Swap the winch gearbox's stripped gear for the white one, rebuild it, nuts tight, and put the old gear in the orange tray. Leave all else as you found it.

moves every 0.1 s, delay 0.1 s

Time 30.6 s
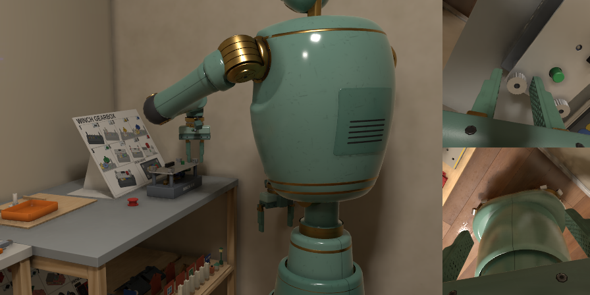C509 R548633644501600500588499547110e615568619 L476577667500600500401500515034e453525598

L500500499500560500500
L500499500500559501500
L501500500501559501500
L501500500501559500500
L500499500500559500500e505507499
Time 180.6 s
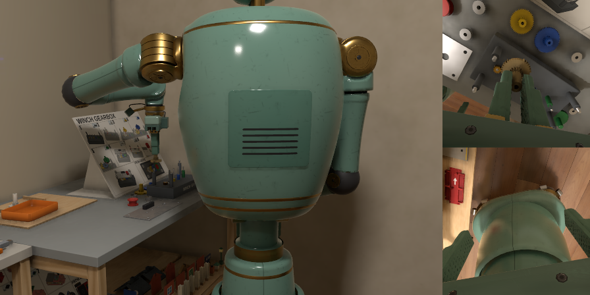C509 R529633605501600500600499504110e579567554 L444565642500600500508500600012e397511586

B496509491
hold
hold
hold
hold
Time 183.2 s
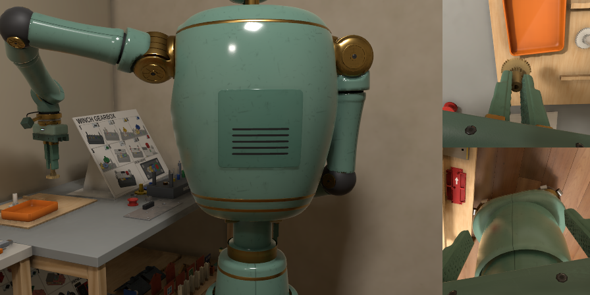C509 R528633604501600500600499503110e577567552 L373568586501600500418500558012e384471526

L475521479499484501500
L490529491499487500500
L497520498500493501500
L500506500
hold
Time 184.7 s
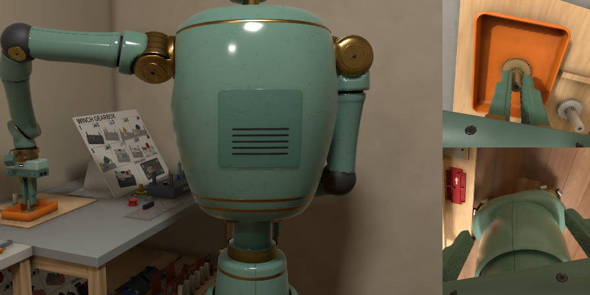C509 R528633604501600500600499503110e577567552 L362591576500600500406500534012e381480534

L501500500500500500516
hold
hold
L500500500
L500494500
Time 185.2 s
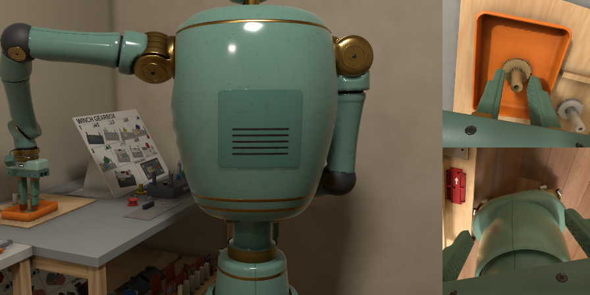C509 R528633604501600500600499503110e577567552 L362591576500600500406500534028e381480534

L500483500e503493489
L498472502
L495465505
L488473513
L478494523
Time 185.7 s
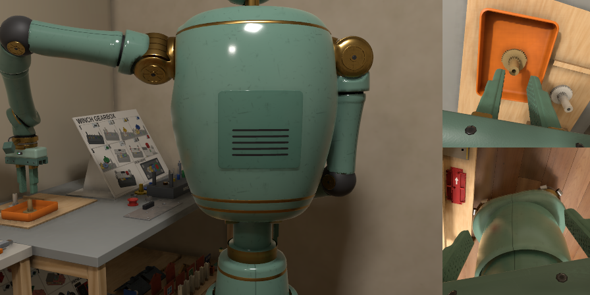C509 R528633604501600500600499503110e577568552 L360579578499600500406499534028e383476529

L472511530
L470516531
L473514528
L479511523
L486508515
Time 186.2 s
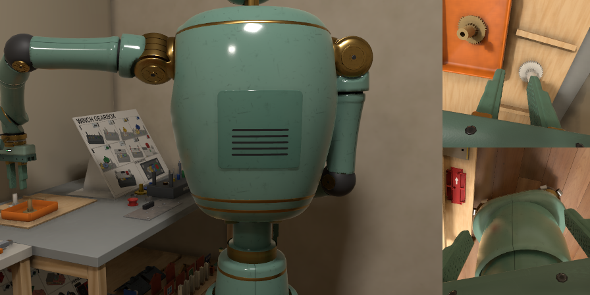C509 R528633604501600500600499503110e577568552 L347583592501600500406501534028e380487542

hold
L498501501
hold
L500500500
hold
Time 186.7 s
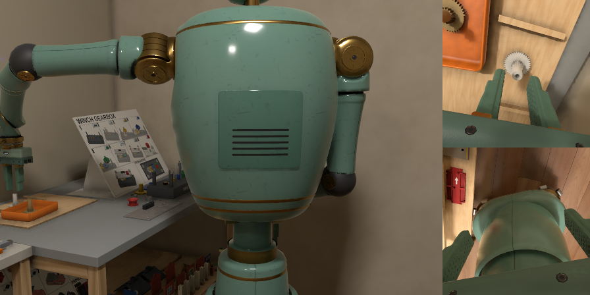C509 R528633604501600500600499503110e577568552 L343586595500600500406500534028e380491546

hold
L499500499
hold
hold
hold
L500507500
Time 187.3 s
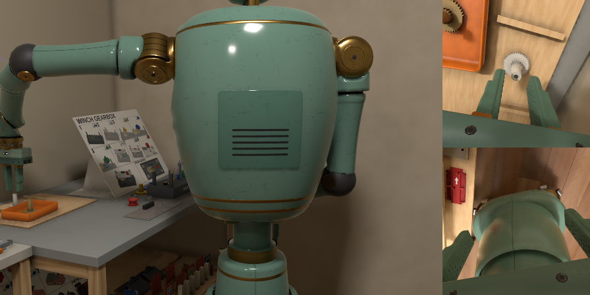C509 R528633604501600500600499503110e577568552 L343586595500600500406500534028e380491546

L500514500
L500514500
L500508500
L500503500
hold
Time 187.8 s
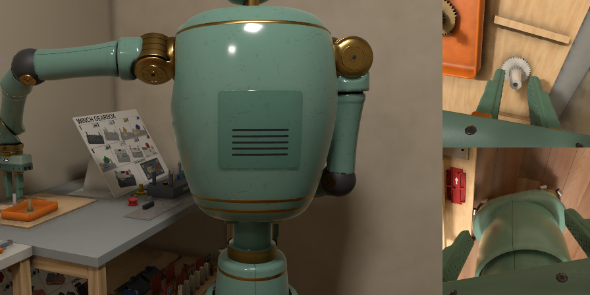C509 R528633604501600500600499503110e577568552 L343591596500600500406500534028e380494549

hold
L501499500500500500472
hold
hold
hold
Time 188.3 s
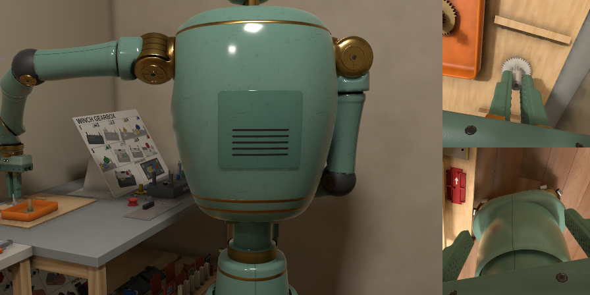C509 R528633604501600500600499503110e577568552 L343591596500600500406500534011e380494549

L500499500
L500495500
L500489500
L500480500
L500472499
L501464499
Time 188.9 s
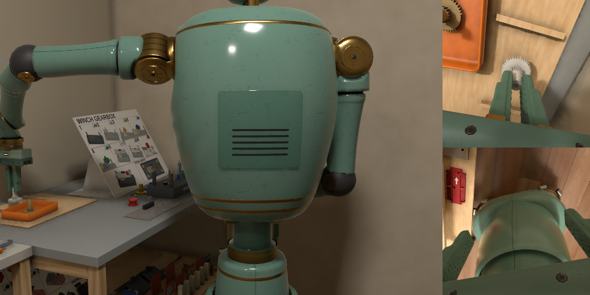C509 R528633604501600500600499503110e577568552 L343585596500600500406500534011e380492547

L502459500
L510460499
L519466498
L526480498e503489481
L526494498
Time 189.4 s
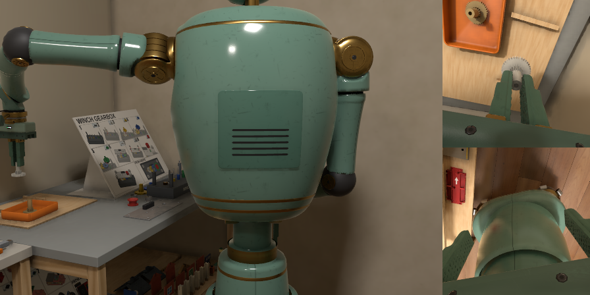C509 R528633604501600500600499503110e577568552 L350565595499600500406499534011e381481535

L517501499
hold
hold
hold
B501498503
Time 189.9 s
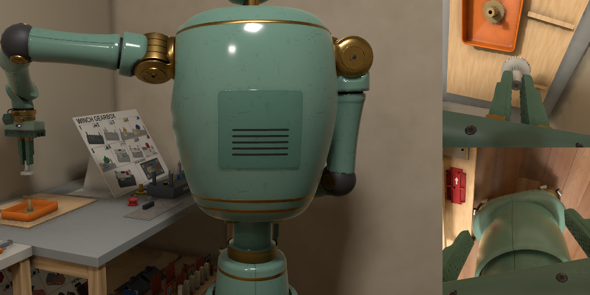C509 R528633604501600500600499503110e577568552 L354565595500600500406500534011e381481534

B505490512
B510478524
B516468536
B521459546
B525452555
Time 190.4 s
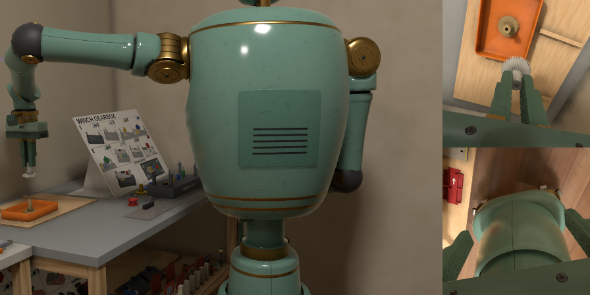C509 R533633610501600500599499511110e584568560 L360565586500600500403500526011e390481529

B528447561
B530444564
B530444564
B529446562
B526450557
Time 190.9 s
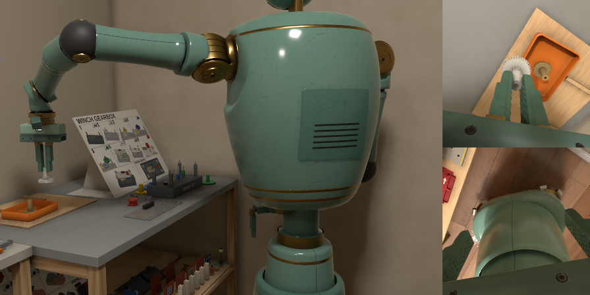C509 R542633629501600500594499534110e603568592 L380565566500600500400500503011e421481518

B522456549
B518465539
B513475528
B506486516
hold
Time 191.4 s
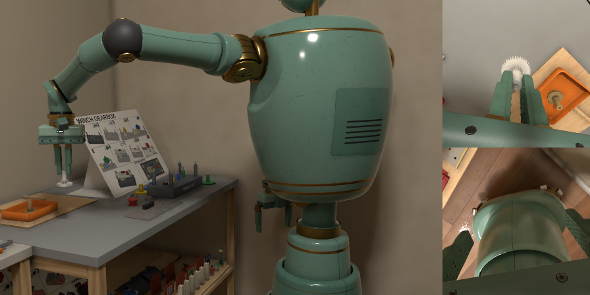C509 R546633643501600500588499548110e613568619 L395565556500600500401500488011e447481514

hold
hold
hold
hold
hold
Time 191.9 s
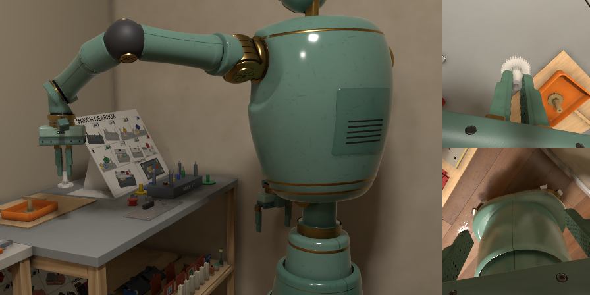C509 R546633643501600500588499548110e613568619 L395565555500600500401500488011e447481514

hold
L508500511500505500500
L517500523500510500500
L525500533500515500500
L529500539500518500500
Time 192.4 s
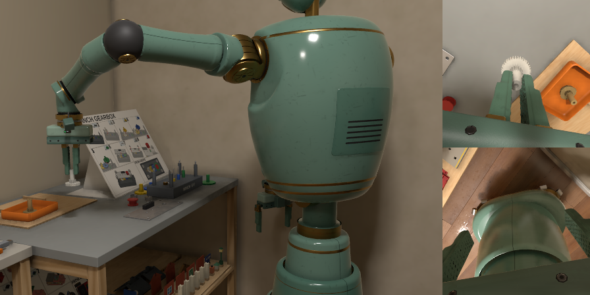C509 R546633643501600500588499548110e613568619 L400566562500600500400500498011e447481514

L530500541500518500500
L530500542500518499500
L530501542500519499500
L530501542500519500500
L530500541501519500500
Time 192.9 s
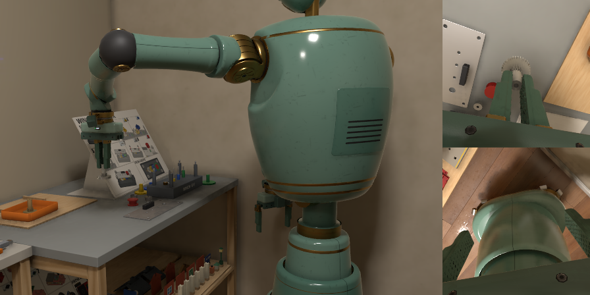C509 R546633643501600501588499548110e613568619 L416566585500600500406500533011e442486520

L531500541501519499500
L531501542500518499500
L530501542500518500500
L530500542500519500500
L530500542501519500500e493518538
